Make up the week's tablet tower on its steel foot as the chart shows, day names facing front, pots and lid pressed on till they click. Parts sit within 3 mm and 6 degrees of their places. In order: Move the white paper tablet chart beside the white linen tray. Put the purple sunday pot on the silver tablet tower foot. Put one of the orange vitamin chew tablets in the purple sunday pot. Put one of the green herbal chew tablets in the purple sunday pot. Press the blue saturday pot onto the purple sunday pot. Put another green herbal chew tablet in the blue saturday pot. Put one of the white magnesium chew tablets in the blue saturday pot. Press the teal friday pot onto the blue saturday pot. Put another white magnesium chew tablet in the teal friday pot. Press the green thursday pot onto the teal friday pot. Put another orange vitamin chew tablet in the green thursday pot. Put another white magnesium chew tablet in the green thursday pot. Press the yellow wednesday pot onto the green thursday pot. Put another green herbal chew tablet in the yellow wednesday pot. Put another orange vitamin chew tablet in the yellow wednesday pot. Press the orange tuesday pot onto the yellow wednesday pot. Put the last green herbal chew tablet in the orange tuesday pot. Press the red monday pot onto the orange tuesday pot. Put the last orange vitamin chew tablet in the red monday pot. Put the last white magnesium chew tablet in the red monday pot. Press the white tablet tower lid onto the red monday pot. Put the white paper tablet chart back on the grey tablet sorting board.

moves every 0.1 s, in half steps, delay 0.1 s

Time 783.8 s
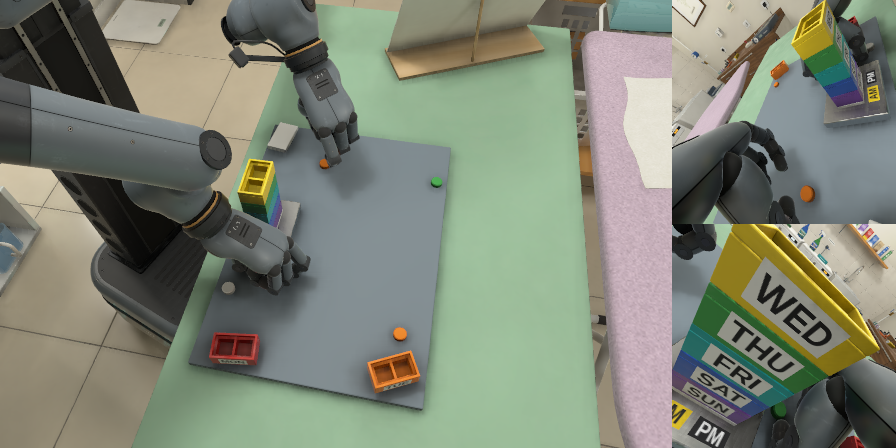C556 R467666343497600491596500471015t517524608i526569609m506544575r487540567e400547322 L488656394508600505453500588015t517476607i526432609m506456575r487459567e468616504

hold
R497508499
R497508499501500502500
hold
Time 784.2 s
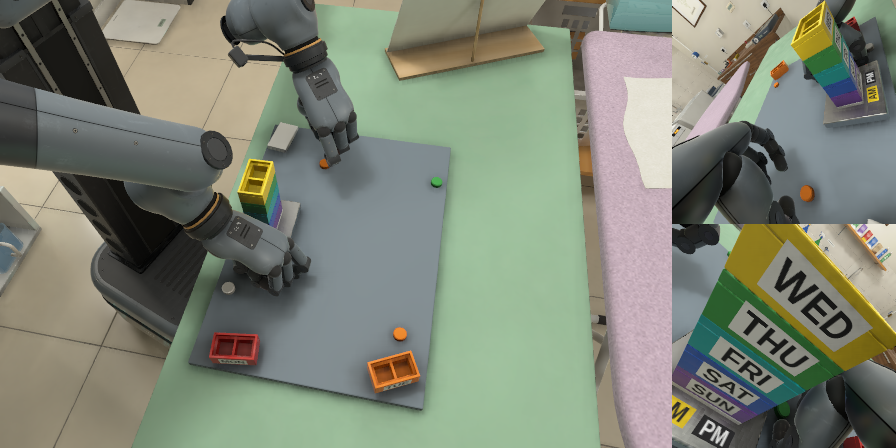C556 R467666343498600491596499471014t517525607i526568609m506544575r487540567e400548322 L488656394508600505453500588015t517476607i526432609m506456575r487459567e468616504

hold
R497492499504500500500
R497476499511500498500
R499452498512500497500
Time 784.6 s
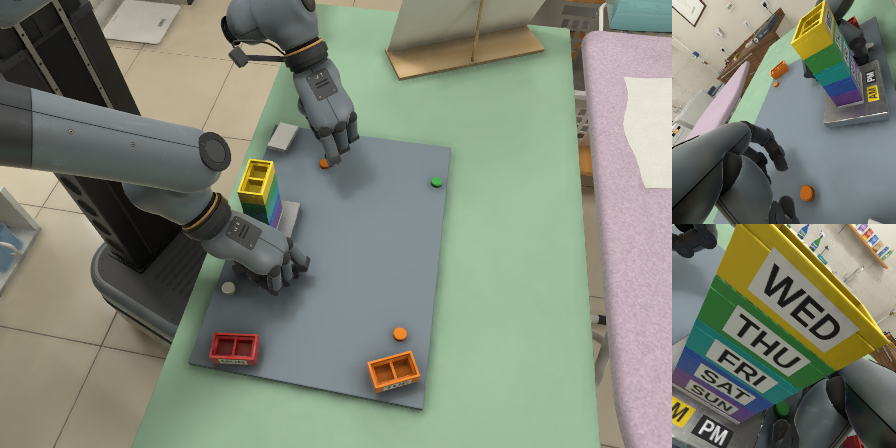C556 R467665343498600494596500471015t517524608i526568609m506544575r487540567e399548322 L488656394508600505453500588015t517476607i526432609m506456575r487459567e468616504

R499438498511500498500
R500444500506500499500
R501462502e490466506
R502482499e499480505
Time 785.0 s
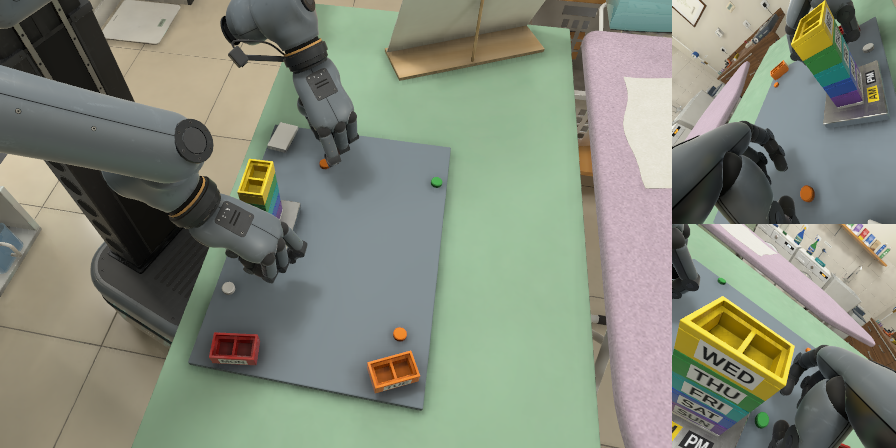C556 R467654343500600500596500470015t517524608i526568609m506544575r487540567e393539321 L488656394508600505453500588015t517476607i526432609m506456575r487459567e468616504

Re501494502
hold
hold
R499516503496500500500
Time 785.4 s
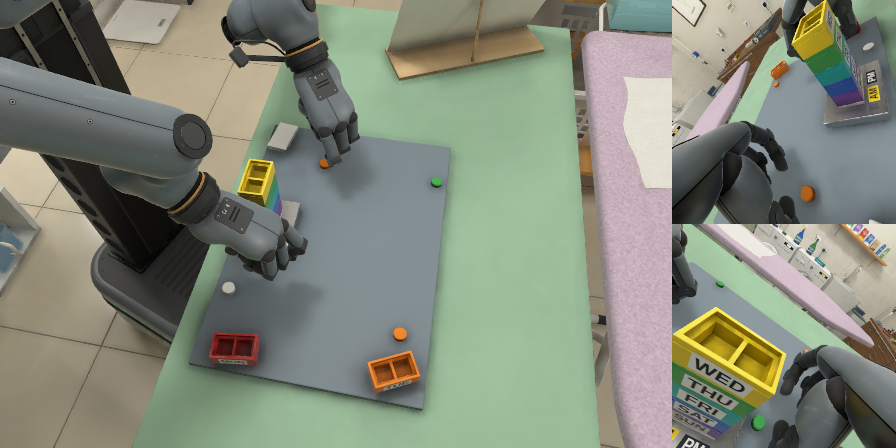C556 R467653343499600500595501470015t517524608i526568609m506544575r487540567e393537322 L488656394508600505453500588015t517476607i526432609m506456575r487459567e468616504

R499536503492500502500
R499550503490500503500
R500554500489500502500
R500544500493500500500
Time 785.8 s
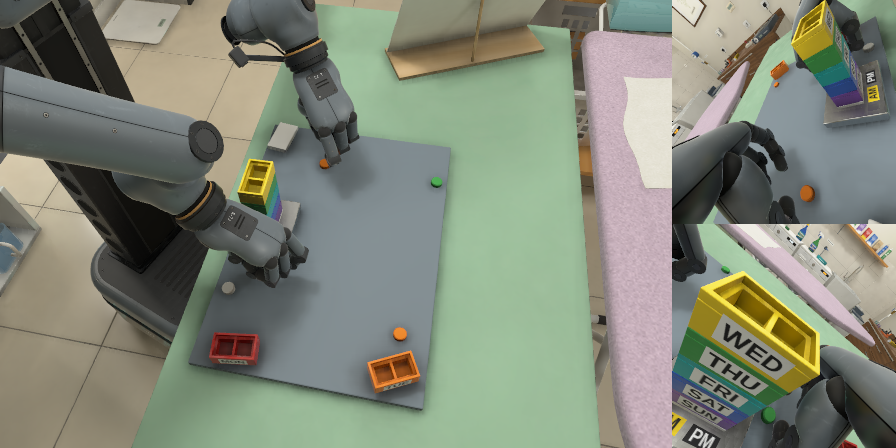C556 R467661343498600494596501471015t517524608i526568609m506544575r487540567e397542322 L488656394508600505453500588015t517476607i526432609m506456575r487459567e468616504

R498530501496500500500
R498518501
R500514500
R498510501
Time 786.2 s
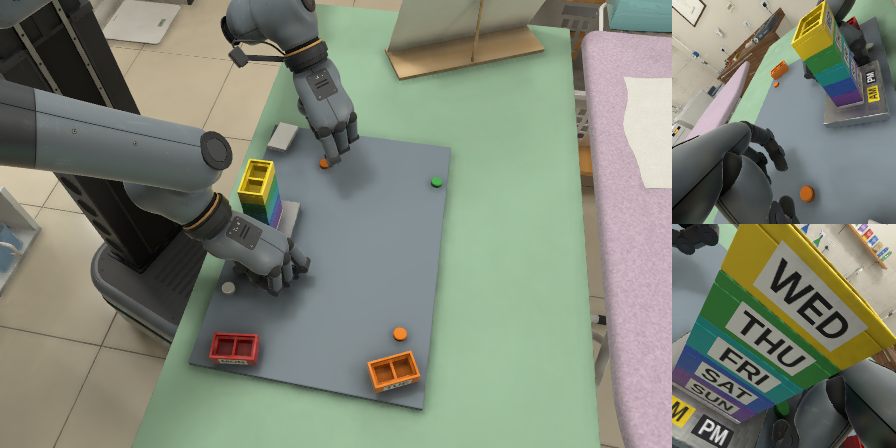C556 R467666343498600491595500470015t517524608i526568609m506544575r487540567e400548322 L488656394508600505453500588015t517476607i526432609m506456575r487459567e468616504

hold
hold
R498494501504500500500
R497476499511500498500
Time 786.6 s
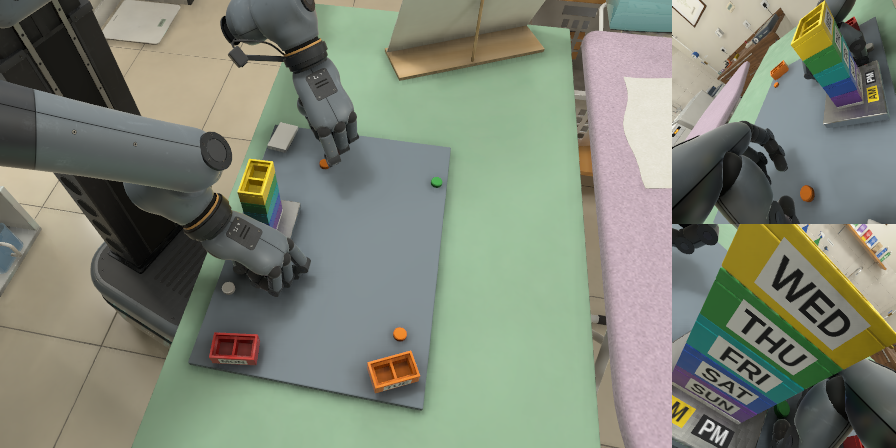C556 R467666343498600492595499470014t517525607i526568609m506544575r487540567e400548322 L488656394508600505453500588015t517476607i526432609m506456575r487459567e468616504

R499452498512498497500
R499438498511498498500e476446503
R500444500506500499500e482452506
R501462502e492468507
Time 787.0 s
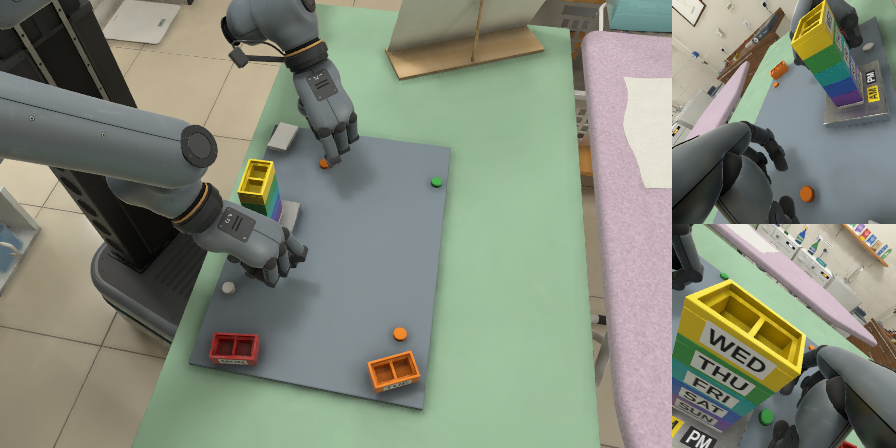C556 R467656343500600500596500471015t517524608i526568609m506544575r487540567e395541321 L488656394508600505453500588015t517476607i526432609m506456575r487459567e468616504

R500482500e498484504
hold
hold
hold
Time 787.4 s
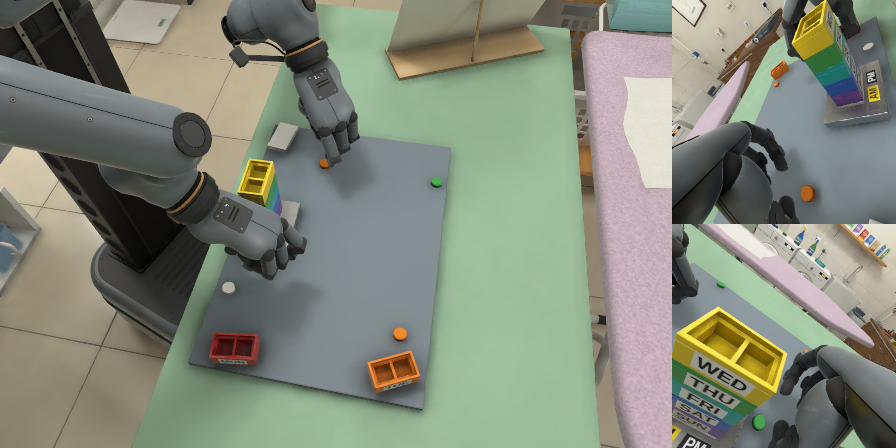C556 R467653343500600500596500471015t517524608i526568609m506544575r487540567e393536322 L489656394508600505453500588015t517476607i526432609m506456575r487459567e468616504

R499516503496500500500
R501534502492500502500
R501550502490500503500
R500554500489500502500
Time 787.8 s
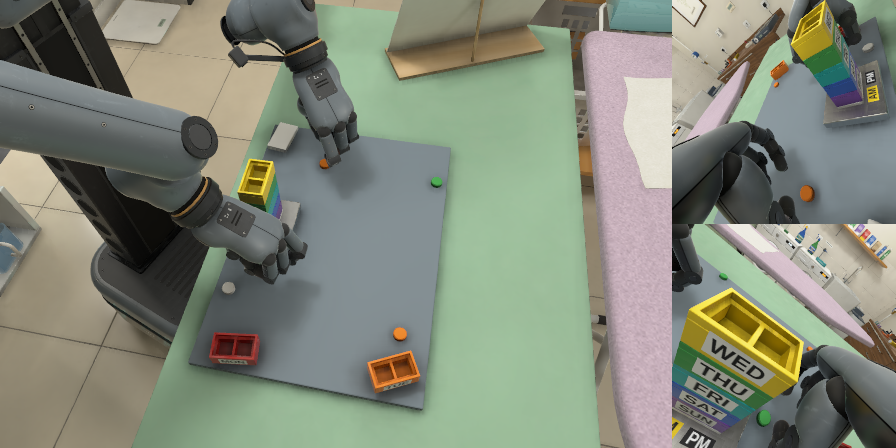C556 R467658343498600496596500471015t517524608i526568609m506544575r487540567e396539322 L488656394508600505453500588015t517476607i526432609m506456575r487459567e468616504

R500544500491500501500
R498530501
R498518501498500501500
R501512502498500501500
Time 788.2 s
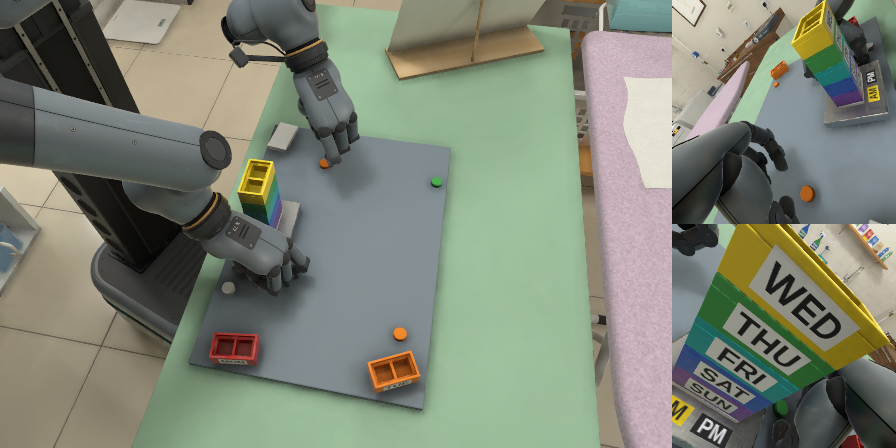C556 R467666343498600491596500471015t517524608i526568609m506544575r487540567e400547322 L488656394508600505453500588015t517476607i526432609m506456575r487459567e468616504

R498510501
R498510501
hold
hold
R497494499506500499500
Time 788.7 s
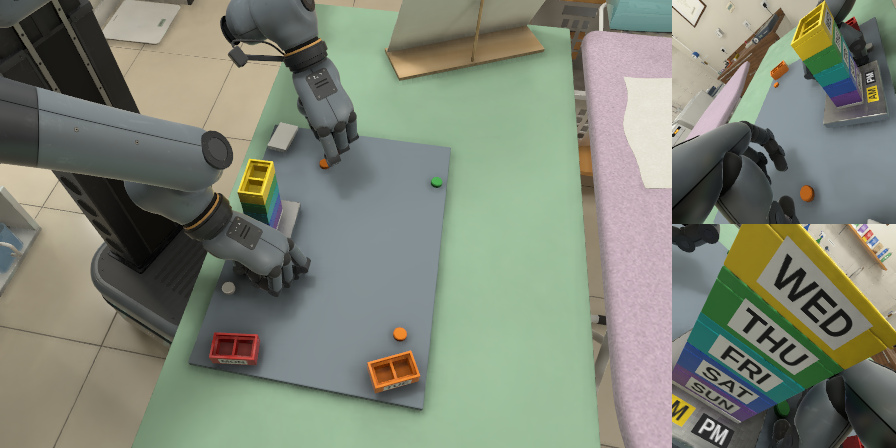C556 R467666343498600491596500471014t517525607i526568608m506544575r487540567e401548322 L488656394508600505453500588015t517476607i526432609m506456575r487459567e468616504

R497476499512500497500
R501452497512500497500
R499436498510500497500
R498444501506500499500e464470494
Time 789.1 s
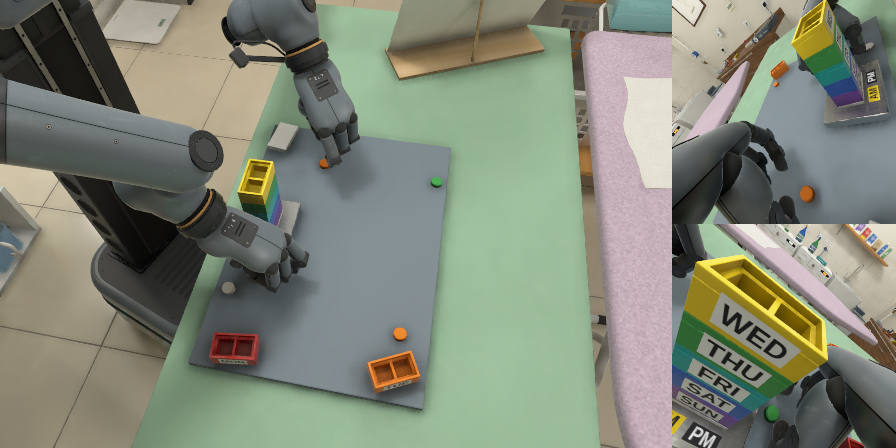C556 R467660342499600498596500470015t517524608i526568609m506544575r487540567e396544321 L488656394508600505453500588015t517476607i526432609m506456575r487459567e468616504

R500464500e477482497
R502484499e490492499
R502494499e498494501
hold
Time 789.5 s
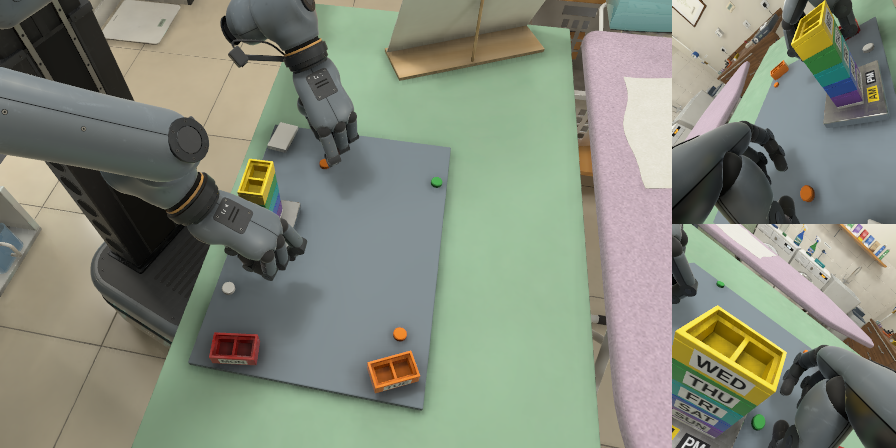C556 R467653343500600500596500471015t517524608i526568609m506544575r487540567e391539321 L488656394508600505453500588015t517476607i526432609m506456575r487459567e468616504

hold
R499516503496500500500
R501536502492500502500
R501550502490500503500
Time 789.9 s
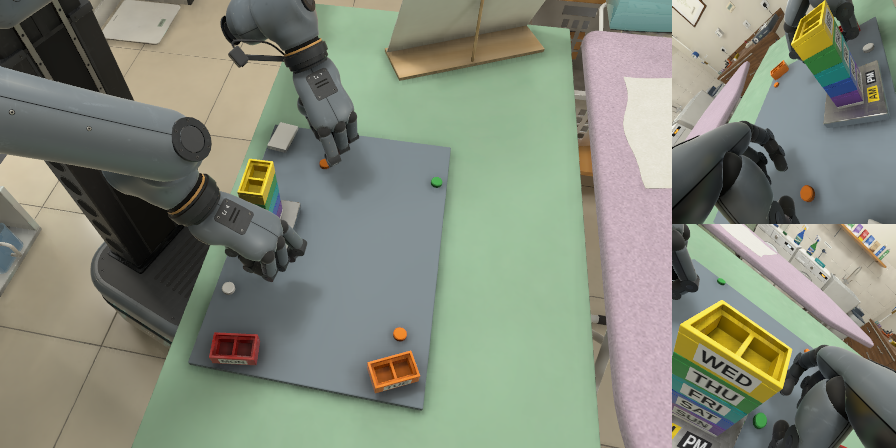C556 R467655343499600498596500471015t517524608i526568609m506544575r487540567e392540321 L488656394508600505453500588015t517476607i526432609m506456575r487459567e468616504

R501554502489500502500
R499544503
R498530501496500500500
R499518498
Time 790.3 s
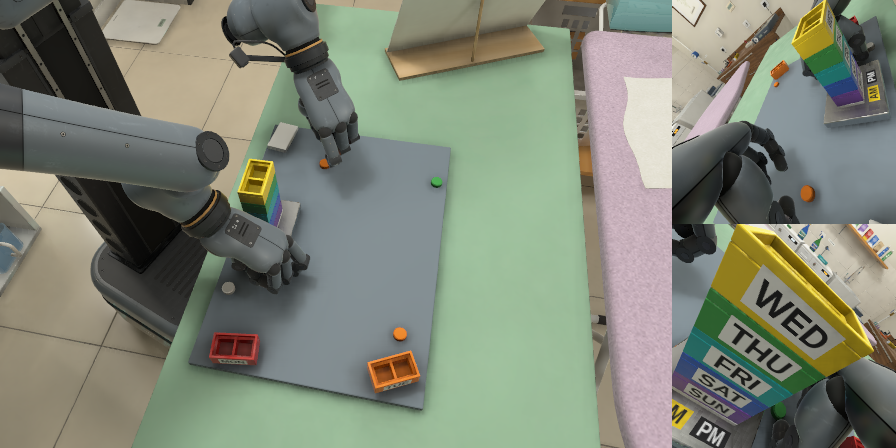C556 R467665343498600492596500471015t517524608i526568609m506544575r487540567e397548321 L489656394508600505453500588015t517476607i526432609m506456575r487459567e468616504

R500514500
hold
hold
hold
R497494499504500500500
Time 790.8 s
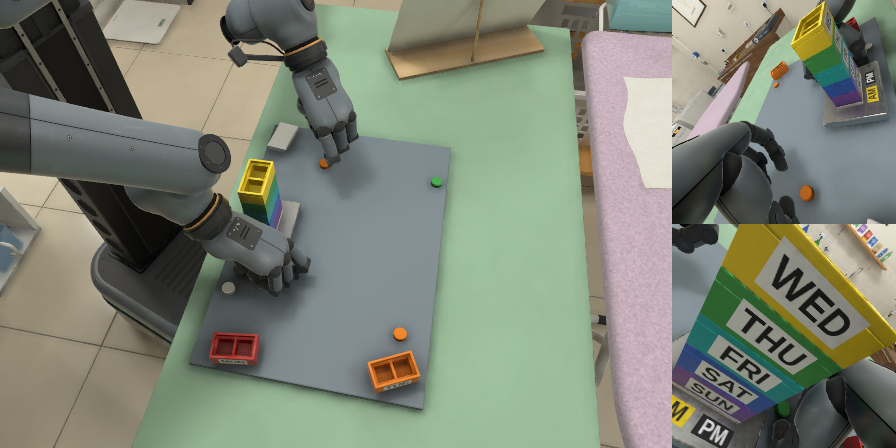C556 R467667343498600491596499471014t517525607i526568608m506544575r487540567e398550321 L488656394508600505453500588015t517476607i526432609m506456575r487459567e468616504

R497476499511500498500
R499452498511500498500
R499438498511500498500
R500444500
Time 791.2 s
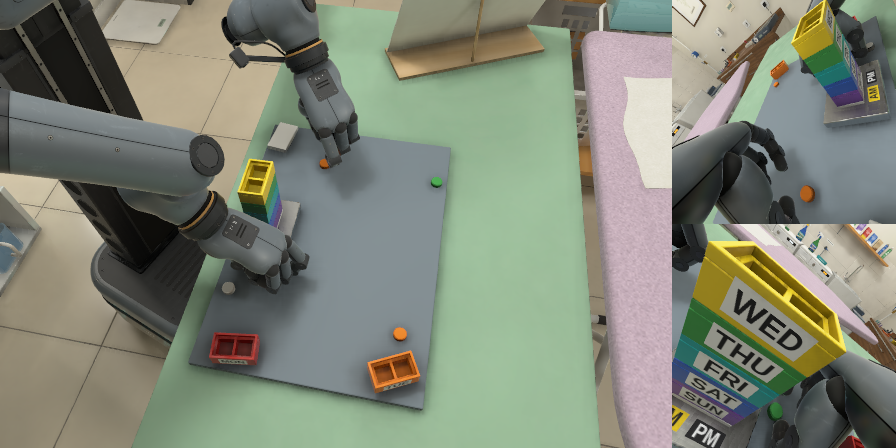C556 R467662343499600497596500471015t517524608i526568609m506544575r487540567e395546320 L489656394508600505453500588015t517476607i526432609m506456575r487459567e468616504

R501462502
R501482502
hold
hold
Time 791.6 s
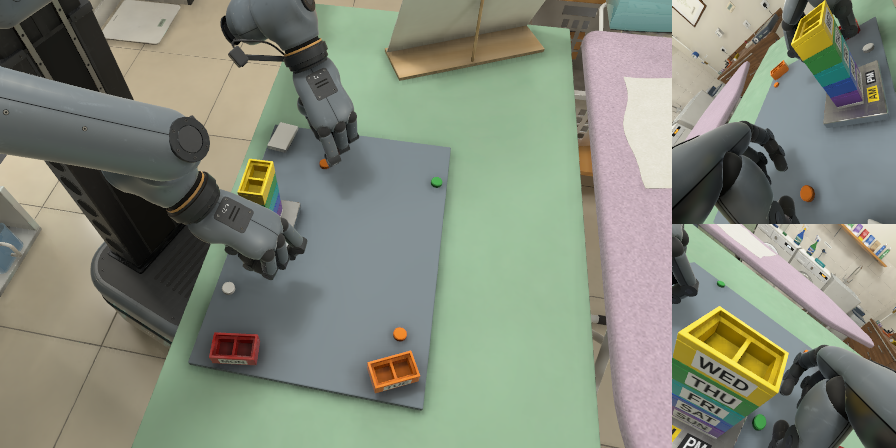C556 R467653343499600500596501471015t517524608i526568609m506544575r487540567e391539320 L488656394508600505453500588015t517476607i526432609m506456575r487459567e468616504

hold
R500516500496500500500e513508502
R500534500491500501500e525522504
R501550502489500502500e526534501
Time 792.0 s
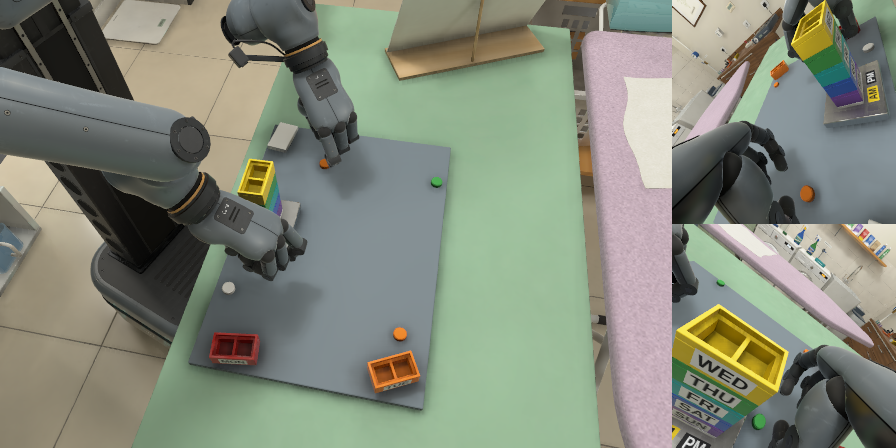C556 R467654343499600498596500471015t517524608i526568609m506544575r487540567e392540321 L488656394508600505453500588015t517476607i526432609m506456575r487459567e468616504

R501554502490500503500
R500544500494500501500
R498528501496500500500
R498518501
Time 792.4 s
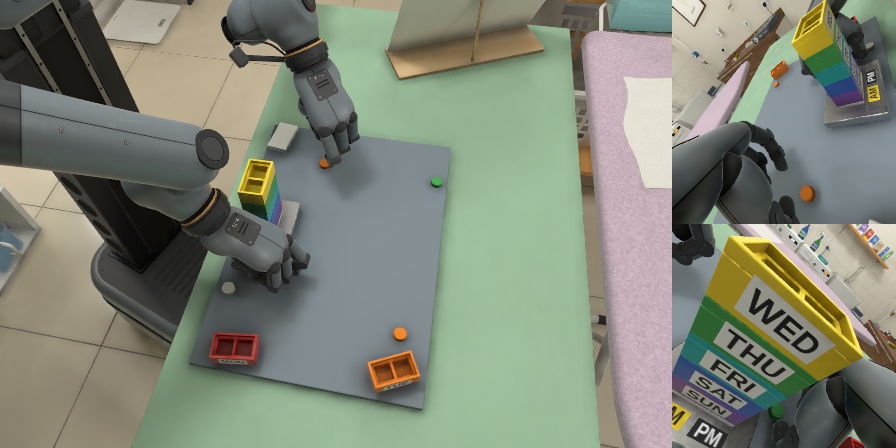C556 R467665343497600492596500471015t517524608i526568609m506544575r487540567e398547321 L489656394508600505453500588015t517476607i526432609m506456575r487459567e468616504

R501514502
hold
hold
hold
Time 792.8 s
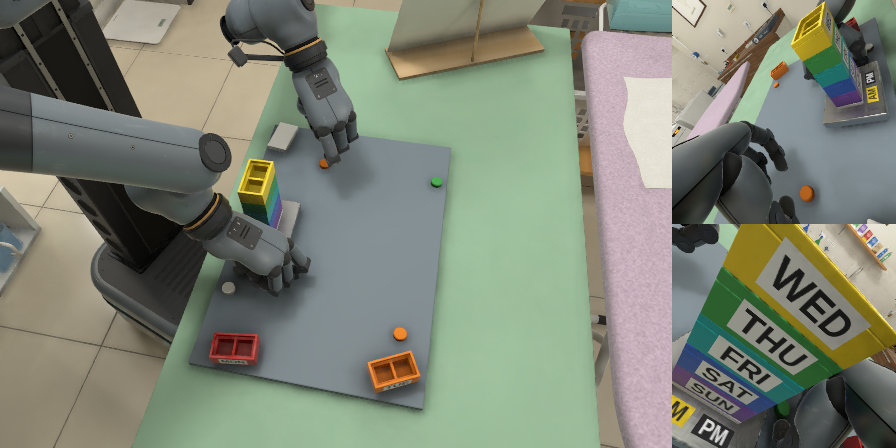C556 R467666343498600491596499471014t517525607i526568608m506544575r487540567e399549321 L488656394509600505453500588015t517476607i526432609m506456575r487459567e468616504

R497494499504500500500
R497476499511500498500
R499452498512500497500
R499436498510500497500
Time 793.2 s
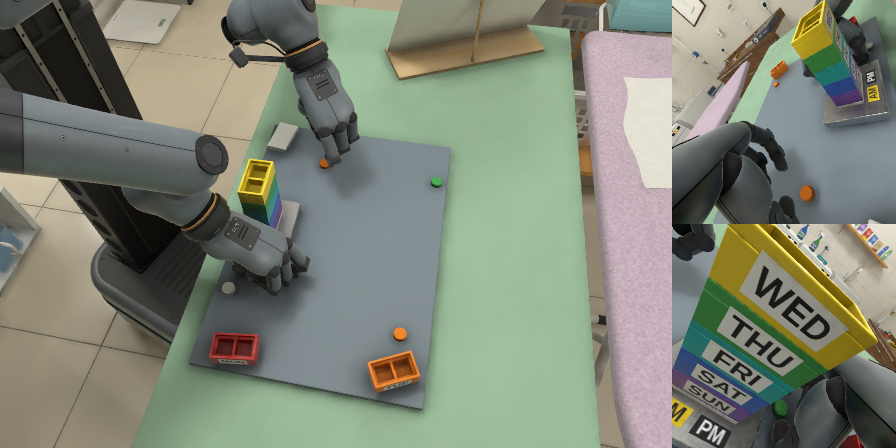C556 R467665343498600495596500471015t517524608i526568609m506544575r487540567e397548321 L489656394508600505453500588015t517476607i526432609m506456575r487459567e468616504

R500444500506500499500
R500464500
R501482502
hold
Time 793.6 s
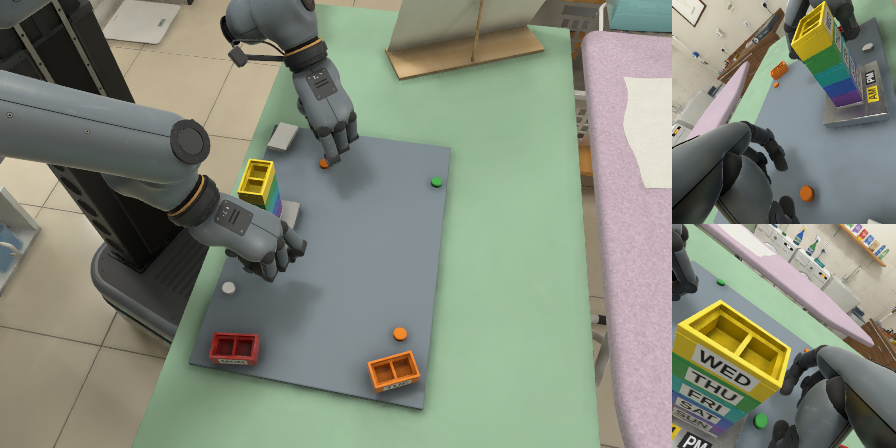C556 R467653343500600500596500470015t517524608i526568609m506544575r487540567e392539320 L488656394508600505453500588015t517476607i526432609m506456575r487459567e468616504

hold
hold
R500516500496500500500
R500536500492500502500
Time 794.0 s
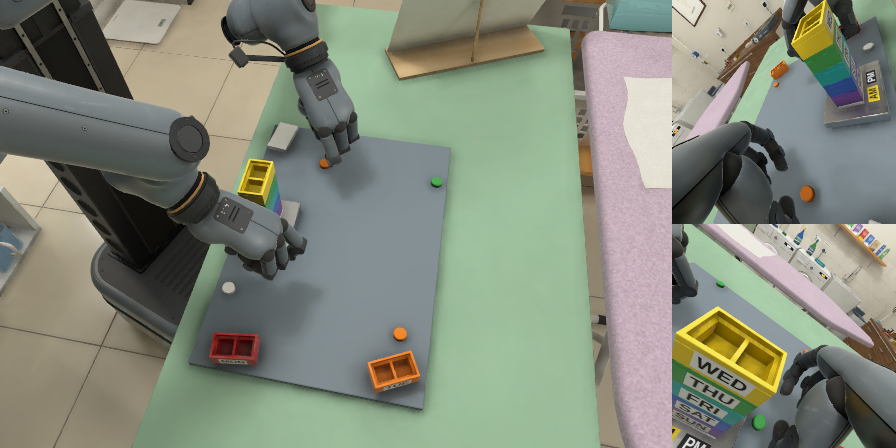C556 R467653343499600500596501470015t517524608i526568609m506544575r487540567e391539321 L488656394508600505453500588015t517476607i526432609m506456575r487459567e468616504

R500550500490500503500
R500554500489500502500e534536506
R499544503491500501500e526530505
R499528503
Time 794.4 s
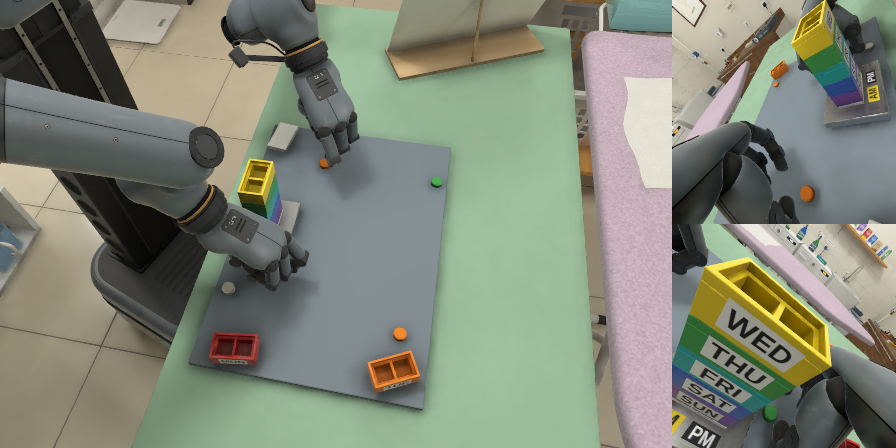C556 R467662342498600493596500470015t517524608i526568609m506544575r487540567e397545321 L488656394508600505453500588015t517476607i526432609m506456575r487459567e468616504

R500518500498500501500
R499514498
hold
hold
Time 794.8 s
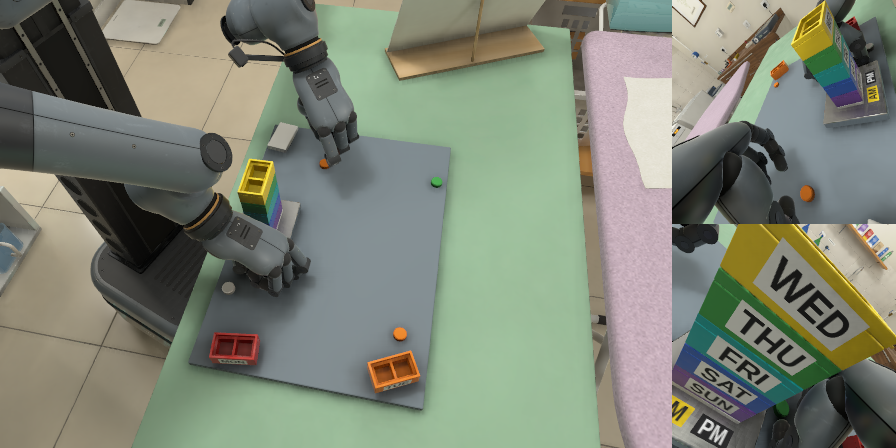C556 R467666343497600491596500470014t517525607i526568609m506544575r487540567e399549322 L488656394508600505453500588015t517476607i526432609m506456575r487459567e468616504

hold
R497494499504500500500
R499476498511500498500
R501452497511500496500
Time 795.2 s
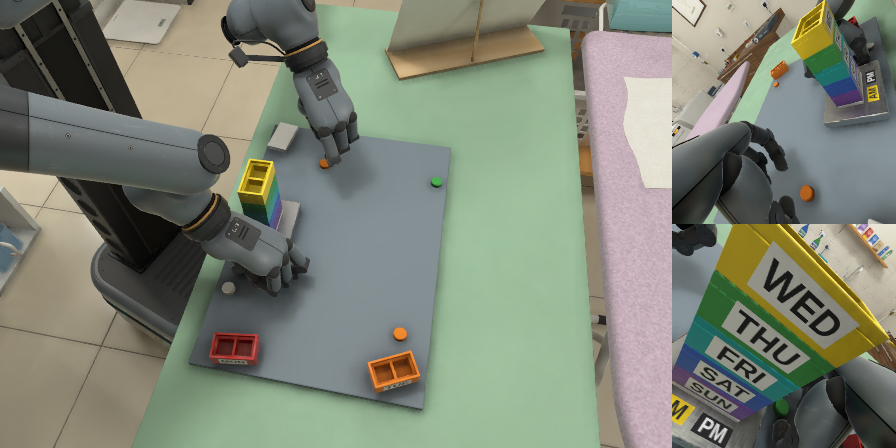C556 R467665343498600494596500470015t517524608i526568609m506544575r487540567e398548321 L488656394508600505453500588015t517476607i526432609m506456575r487459567e468616504

R497438499511500496500
R498446501
R501462502
R501482502
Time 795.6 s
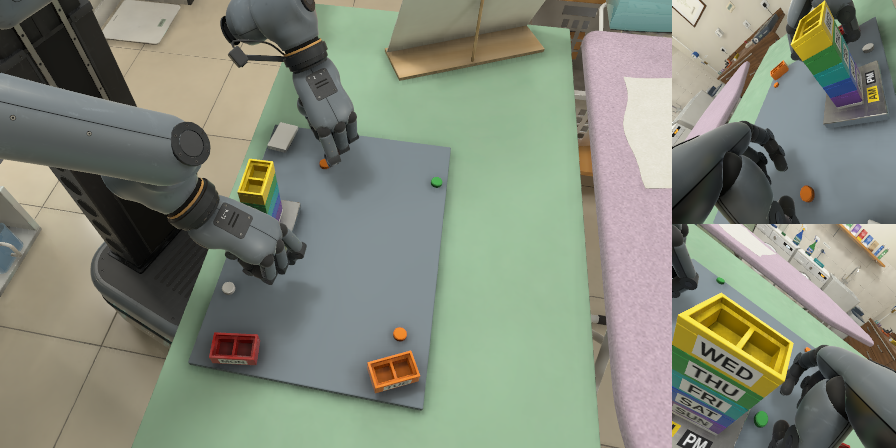C556 R467654343500600500595500470015t517524608i526569609m506544575r487540567e392540320 L488656394508600505453500588015t517476607i526432609m506456575r487459567e468616504

hold
hold
hold
R500516500497500502500
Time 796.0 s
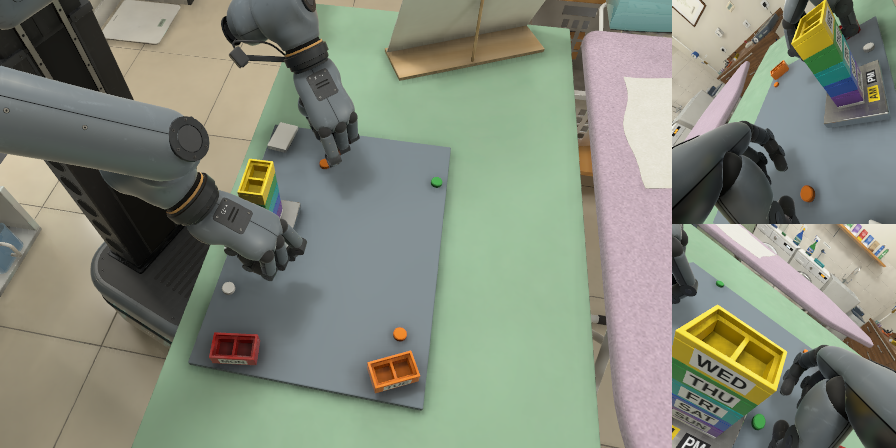C556 R467653343500600500595500470015t517524608i526569609m506544575r487540567e391539321 L488656394508600505453500588015t517476607i526432609m506456575r487459567e468616504

R501534502492500502500
R501548502490498503500
R501554502490500503500
R501544502492500502500
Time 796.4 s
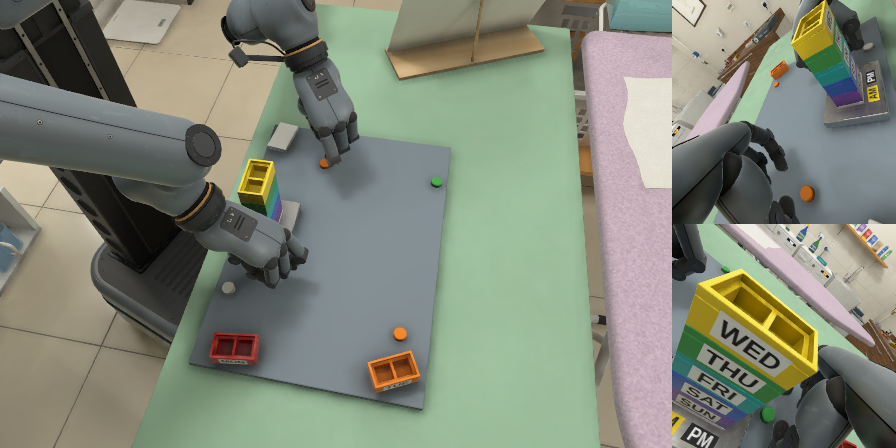C556 R467661343498600494596501471015t517524608i526569609m506544575r487540567e395543321 L488656394508600505453500588015t517476607i526432609m506456575r487459567e468616504

R499528503496500500500
R500518500497500499500
R498514501
hold
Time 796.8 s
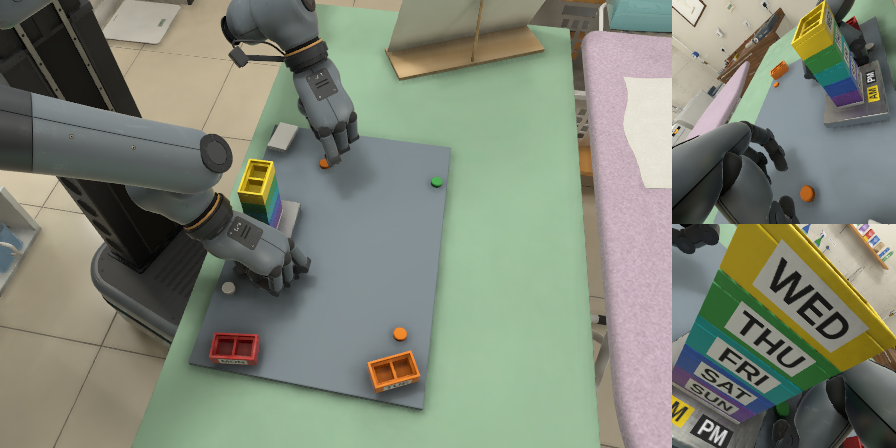C556 R467666343497600491596500471015t517525608i526568609m506544575r487540567e399549321 L488656394508600505453500588015t517476607i526432609m506456575r487459567e468616504

hold
hold
R497494499504500500500
R497476499511500498500
R501452497512500497500e475458496
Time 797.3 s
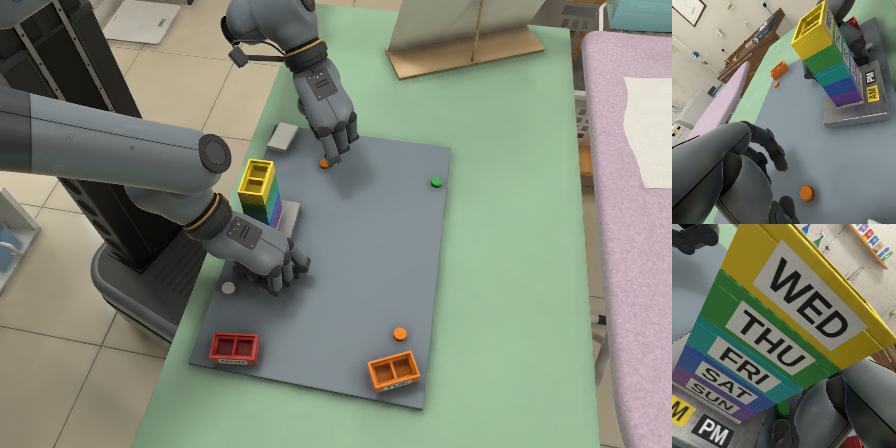C556 R467666343498600492596500471015t517525608i526568609m506544575r487540567e398549321 L488656394508600505453500588015t517476607i526432609m506456575r487459567e468616504

R499436498510500497500e475448501
R500444500506500499500
R501464502
R500484500
